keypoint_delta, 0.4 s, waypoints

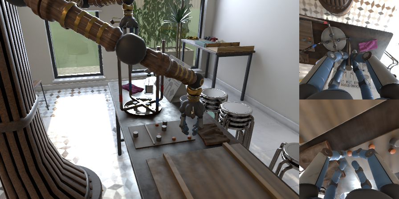R 223 627 1018, 0 100 0, -58 0 82, 32, tips 0 -26 179, 25 0 178, 0 26 179, -26 0 179. L -138 262 1531, 0 100 0, -94 0 34, 14, tips 0 16 179, 17 0 179, 1 -17 180, -17 0 180. Base. Camera 685, 0 40 92, 100 -1 0

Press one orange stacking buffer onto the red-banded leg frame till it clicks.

R501529501497499503502499496t500500501i501500500m500500500r500500500 L500500500513500495487500505t498488493i487500493m499518490r517501491 B500500500
